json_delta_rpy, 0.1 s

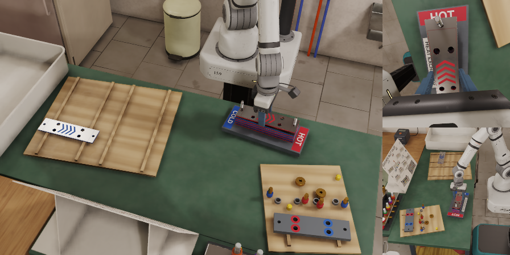R 387 179 75, -4 5 -100, 99 -12 -5, 54. Base. Camera 1456 284 1156, -64 -22 -74, -32 95 0

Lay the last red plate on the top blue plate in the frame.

{"arm": {"position": {"x": -0.2, "y": 0.5, "z": -1.1}, "rotation": {"roll": -1.0, "pitch": -0.9, "yaw": 0.1}, "grip": 0.36}}
